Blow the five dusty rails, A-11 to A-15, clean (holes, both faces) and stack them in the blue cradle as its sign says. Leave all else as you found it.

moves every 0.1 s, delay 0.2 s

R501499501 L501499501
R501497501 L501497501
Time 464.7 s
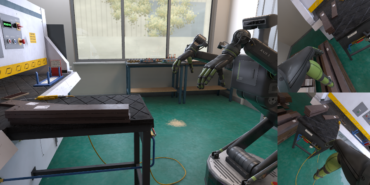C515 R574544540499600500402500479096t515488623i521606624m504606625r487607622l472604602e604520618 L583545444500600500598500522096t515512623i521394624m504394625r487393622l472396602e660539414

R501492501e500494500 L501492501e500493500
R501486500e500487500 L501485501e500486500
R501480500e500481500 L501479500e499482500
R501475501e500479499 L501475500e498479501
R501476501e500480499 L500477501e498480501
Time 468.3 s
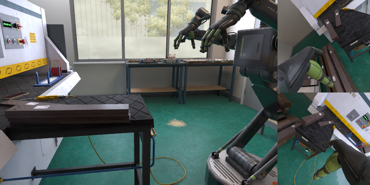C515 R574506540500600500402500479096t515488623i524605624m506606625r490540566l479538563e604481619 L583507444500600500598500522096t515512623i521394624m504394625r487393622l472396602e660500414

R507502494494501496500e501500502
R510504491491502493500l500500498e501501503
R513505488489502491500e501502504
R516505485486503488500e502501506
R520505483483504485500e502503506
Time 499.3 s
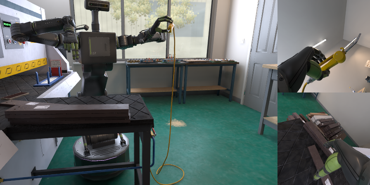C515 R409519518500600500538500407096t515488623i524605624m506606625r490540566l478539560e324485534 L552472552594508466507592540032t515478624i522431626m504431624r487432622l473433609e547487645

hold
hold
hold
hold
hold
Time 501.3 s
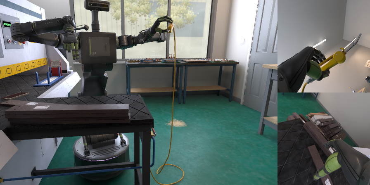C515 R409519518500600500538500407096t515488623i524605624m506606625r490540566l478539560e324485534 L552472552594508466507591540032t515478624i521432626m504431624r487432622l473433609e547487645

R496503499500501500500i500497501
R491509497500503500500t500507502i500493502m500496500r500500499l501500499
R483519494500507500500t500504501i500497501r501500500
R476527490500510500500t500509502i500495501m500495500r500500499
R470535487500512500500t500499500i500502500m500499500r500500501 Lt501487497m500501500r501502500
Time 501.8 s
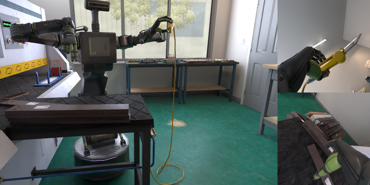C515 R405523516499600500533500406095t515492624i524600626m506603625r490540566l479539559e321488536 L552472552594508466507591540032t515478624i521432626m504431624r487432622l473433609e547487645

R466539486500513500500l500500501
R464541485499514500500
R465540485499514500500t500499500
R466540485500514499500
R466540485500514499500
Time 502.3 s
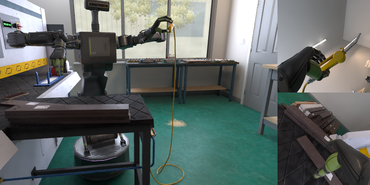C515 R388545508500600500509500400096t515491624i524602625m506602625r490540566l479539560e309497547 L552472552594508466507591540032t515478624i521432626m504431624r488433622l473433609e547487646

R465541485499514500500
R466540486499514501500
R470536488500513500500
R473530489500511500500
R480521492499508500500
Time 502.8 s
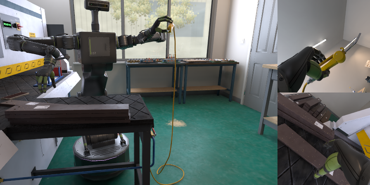C515 R370567500500600500484500401096t515491624i524602625m506602625r490540567l479539560e304501554 L552472552594508466507591540032t515478624i521432626m504431624r488433622l473433609e547487645

R488513496499505500500
R495505499
R499500500
hold
hold
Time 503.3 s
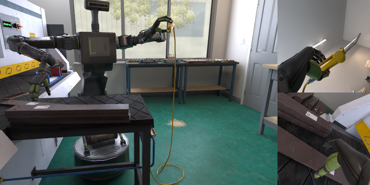C515 R364573498500600500476500403096t515491624i524602625m506602625r490540567l479539560e304501554 L552472552594508466507591540032t515478624i521432626m504431624r488433622l473433609e547487645

hold
hold
R500498502
hold
R500498501
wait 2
R499502501 Lr500503499
R499507501
R498515501
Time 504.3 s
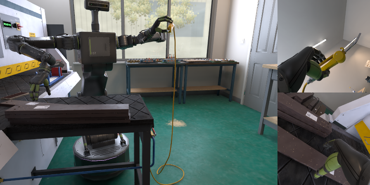C515 R364574498500600500476500403096t515491624i524602625m506602625r490540567l479539560e304501554 L552472552594508466507591540032t515478624i521432626m504431624r488433622l473433609e547487645

R497521500
R496522499
R496522500
R498517501
R499511501500500500500
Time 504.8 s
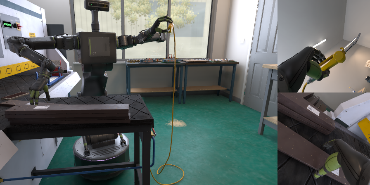C515 R362584497500600500476500403096t515491624i524602625m506602625r490540567l479539560e305503552 L552472552594508466507591540032t515478624i521432626m504431624r488434621l473433609e547487645

R500506501
R500503501
Rm501500500
hold
hold
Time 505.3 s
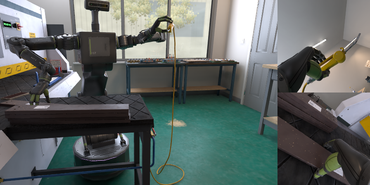C515 R362588497500600499476499403095t515492624i524602625m506602625r490540567l479539560e306504551 L552472553594508466507592540032t515478624i521432626m504431624r488434621l473433609e547487645

R500499501m501500501
R500497501t500506500i500495500m501493501
Rt500512500i500488500m500487500
R500497501t500512500i500489500
Rt500509500i500490500m500495500
Rt500506501i499500500m500498500r500500499l500500499
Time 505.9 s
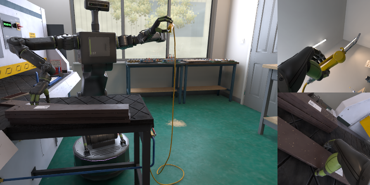C515 R362587497500600500476500403075t515501624i524591626m506591625r490540567l479539560e306504551 L552472552594508466507591540032t515478624i521432626m504431624r488434621l473433609e547487645

Rt501520501i499494501m500491500r500500497l500500497
Rt501534498i499487501m500485498
Rt502535497i499484501m500483498r500500497l501500497
Rt502535495i499482499m500481497r500500497l501501497
Rr500500497
Rm499481497r500500497l500500498
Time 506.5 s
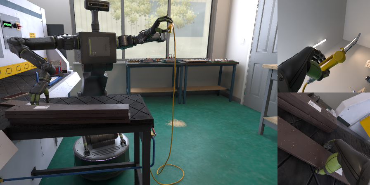C515 R362587497500600500476500403071t515505625i524591626m507591625r490540563l479539557e306504551 L552472552594508466507591540032t515478624i521432626m504431624r488434621l473433609e547487645

Rr500500497l500500498
R500499501
Ri499483500r500501497l500501498 Lt499484496i499510497m500503499
Lt501474492i499515496m500505498r500503499
Lt501469490i499517495m500506498r500504499
Rr499501499l500501499 Lt503470490i500517495m500507498l500502500
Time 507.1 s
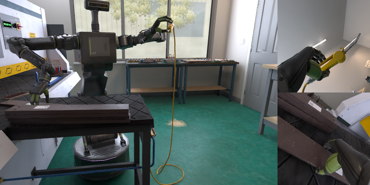C515 R362587497500600500476500403071t515504625i524590626m506591625r490540558l479541553e306504551 L552472552594508466507591540030t515477624i521432625m504432624r488434621l473433609e547487645

Lt506474492i500517495m500507498r500504499l500503500
Lr500505498
Rr500502499 Lt508473491
Lt508472490
Lr500503499
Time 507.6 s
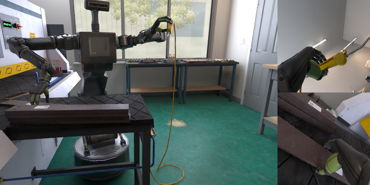C515 R362587497500600500476500403071t515505625i524591626m506591625r490541557l478542551e306504551 L552472552594508466507591540022t511473623i521437625m504436623r487436621l473436609e547487646

hold
hold
Lt508472490
hold
R499498500
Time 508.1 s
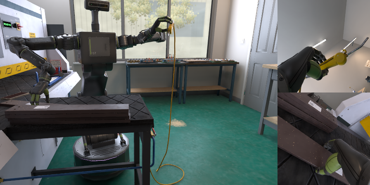C515 R362587497500600500476500403071t515505625i524591626m506591625r490543556l478542551e306504551 L552472552594508466507591540022t512473624i521436625m504436623r487436620l473436609e547487646

R500493500 L498499500500501501500t509471490
R500486499499499501500 L495498499500502502500
R501476497498498503500 L490497498500504503500
R502467494497496506500 L485497497500507505500
R504461491495494509500 L480496496500510508500
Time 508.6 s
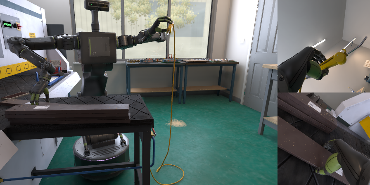C515 R362584497499600500477499403071t516505625i524590626m506591625r490543556l478542551e305503552 L551472552593510464506591540022t514473624i521436625m504436623r487437620l473436609e547486645

R506459488493492512500t500535495 L476495495501512510500
R507461486493491514500e507495488 L474495494501513511500
R509462486493491515500e510495485 L473495493501514511500
R511463487492491515500e511496485 L472495492501514511500
R513465489492491515500e513497484 L471495493501515512500
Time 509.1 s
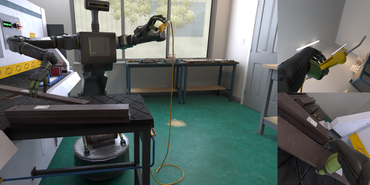C515 R364564490479597488491486401071t515505625i524590626m506591625r490543556l478542551e308501548 L538471548581525447499591542022t514473624i521436625m504436623r487437620l473436609e547484645

R516465491492491515500e514496483 L471494493501515512500
R518465492492491515500e516495482 L472495493501515512500i499517494r500502500
R520466493493491515500e518493482 L472495492501514512500e501497499
R521468494493491514500e519492482 L473495492501514511500e498493497
R524469496492490515500e522492482 L473495492501514511500
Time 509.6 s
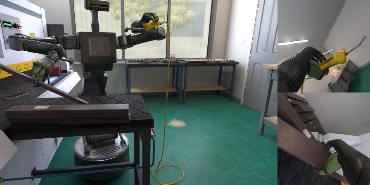C515 R371546483457585470513473405071t515504625i524590626m506590625r490543556l478542551e316498539 L522470542556542428492589546022t514473624i522436625m504436623r487437621l473436609e546481644

R526469498492490515500 L474494493501513511500
R527472500492491515500 L475496493501513511500
R528473501492491515500 L476496493501513511500
R530476502492491515500 L477496493501512510500
R532478504492491515500 L478496494500511509500
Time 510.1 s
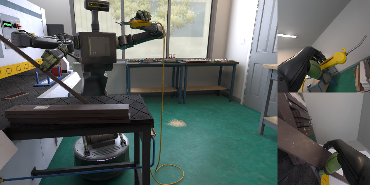C515 R384530481442565450538467413071t515504625i524590626m506590625r490543556l478542551e329494530 L507469537526553419487585551022t514473624i522436625m504436623r487437621l473436609e545479642

R532480506493490515500e531487487 L479496494500511509500
R533481508493490515500 L480496494501510509500t509471490m500504499r501503499e499497494
R533484509492491514500 L482496495501509508500e499496494
R534487510492491514500 L484496496500508506500
R534491512493491515500 L486498496500507506500
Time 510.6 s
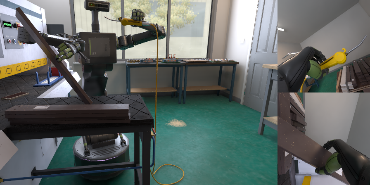C515 R402519482437539432561471426071t516504625i524590626m506590625r490543556l478542551e346488522 L495468532500557418484581556022t515473624i522436625m504436623r487437621l473436609e545478638

R535491514492490515500 L488497497500506505500
R535494515492491515500 L490497498500505504500
R535497516492491515500 L492498499500503503500t507471489i498518493
R534501517493491515500e538495499 L495498500500502502500
R533503518493491514500e538495501 L496498501
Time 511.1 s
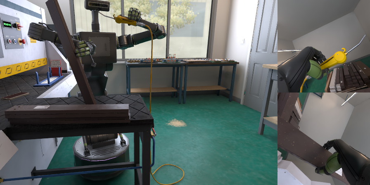C515 R422514488443511419579481442071t516504625i524590626m506590625r490543556l478542551e365485519 L489468530485557419484579558022t515473624i522436625m504436624r488437621l473436609e545479636

R530505517493491513500e534499502
R525509515494492511500e531502503
R516512510496495508500
R508514506498497504500
R502515503t498535496i499483500
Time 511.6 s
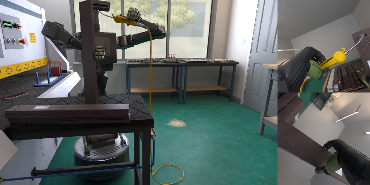C515 R439517496456488411590496456071t516504625i524590626m506590625r490543556l478542551e382484519 L488468530484556419483579559022t515473624i520436625m504436624r488438621l473436609e545479636

R499513501
R498510501500500500500
R497509501 L498498500
R497507499t505534496
hold
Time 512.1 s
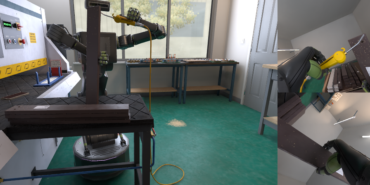C515 R441523497458485411591496458071t510505625i523590626m505591625r490543556l478542551e385489519 L488468530484556419483579559022t515473624i520436625m504436624r488438621l473436609e545479636

R496506499t508534496
hold
Lr500501500
Rt510534496 L498498502501498500500
L497498503502496499500
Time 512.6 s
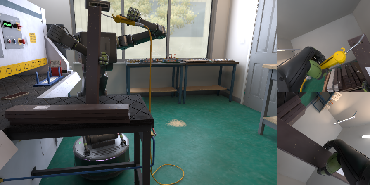C515 R441523497458485410591496458071t509505625i523590626m505591625r490543556l478542551e385489519 L488468530484556419483579559022t515473624i520436625m504436624r488438621l473436609e545479635

L496497506504492497500
Rt511535496 L496496509505489496500
L496495511506486495500
L496495512507484495500e487472490
Rt512535496i499482500 L495495513507483495500
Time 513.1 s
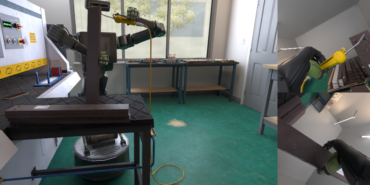C515 R441523497458485411591496458071t510505625i523590626m505591625r490543556l478542551e385489519 L488467534499563422478576561022t515473624i520436625m504436624r488437621l473436609e542472632

L496496513507482494500
L496496512508482494500
R497506500502500501500 L497495511508483495500
L498495511506485496500
L498496509505488496500
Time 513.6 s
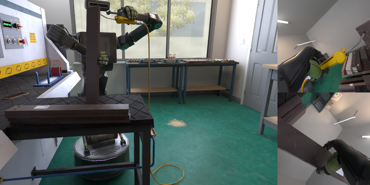C515 R441523497458485411591496458071t512505625i522590626m505591625r490543556l478542551e385489519 L488466541528571435465570562022t515472624i520435625m504436624r488437621l473436609e533457625

L498497506503492497500
L498498503502495498500
R498505501t511535495
hold
hold
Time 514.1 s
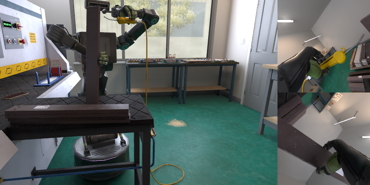C515 R441523497458485411591497458071t513504625i522590626m505591625r490543556l478542551e385489519 L488465544538573443461569561022t515472624i520435625m504436624r488437621l473436609e528452622

hold
hold
hold
L495498501e497495501
L491499503
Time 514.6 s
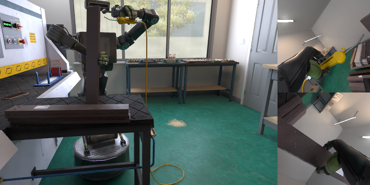C515 R441523497458485411591497458071t514505625i522591626m505591625r490543556l478542551e385489519 L488465544539573443460569561022t515472624i520435625m504436624r488437621l473436609e528452622

L485498505
L482498506
L483498505e489490496
L487499504e490490500
Le494493501
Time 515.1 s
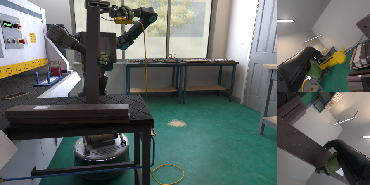C515 R441523497458485411591497458071t514505625i522591626m505591625r490543556l478542551e385489519 L482465546538573443461569561022t515472624i520435625m504436624r488437621l473436609e523448620

Lt506472489
hold
hold
Rt508535496
hold
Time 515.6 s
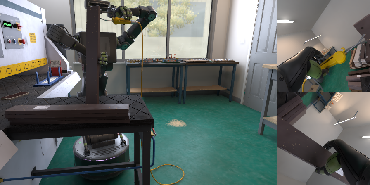C515 R441523497458485411591497458071t515505625i522591626m505591625r490543556l478542551e385488519 L481465547538573443460569561022t515472624i520435625m504436624r488437621l473436609e522446621

L497499499500501500500
L497500498499502501500
L497502497499506501500
L498504495498510502500
L498506494498512502500
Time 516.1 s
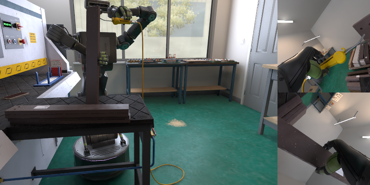C515 R441523497458485411591497458071t514505625i522590626m505591625r490543556l478542551e385488519 L480466546535573441463569562022t515472624i520435625m504436624r488437621l473436609e524448621

L497506493498512502500
L497504494498509502500
L497502496498506501500
hold
hold
